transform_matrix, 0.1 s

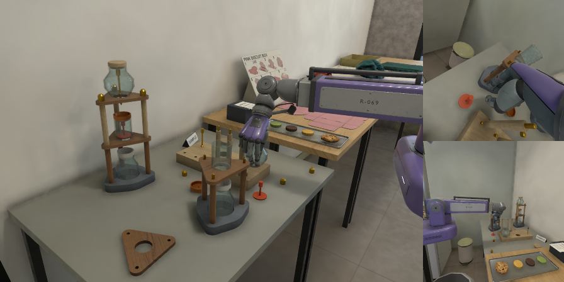R 543 42 135, 0 0 -100, 13 99 0, 14, tips 15 33 122, 24 62 123, 6 62 123, -9 31 78, -18 32 70. Base. Camera 355 941 587, 32 -86 -40, -93 -36 2
matrix: -0.992 0.128 -0.001 0.543 0.128 0.992 0.001 0.042 0.001 0.001 -1.000 0.135; gripper: 0.014; thumb: 0.015 0.033 0.122; index: 0.024 0.062 0.123; middle: 0.006 0.062 0.123; ring: -0.009 0.031 0.078; little: -0.018 0.032 0.070
base: 0.000 0.000 0.000

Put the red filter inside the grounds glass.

matrix: -1.000 -0.011 -0.002 0.529 -0.011 1.000 0.000 0.038 0.002 0.000 -1.000 0.120; gripper: 0.023; thumb: 0.015 0.028 0.122; index: 0.024 0.066 0.123; middle: 0.006 0.066 0.123
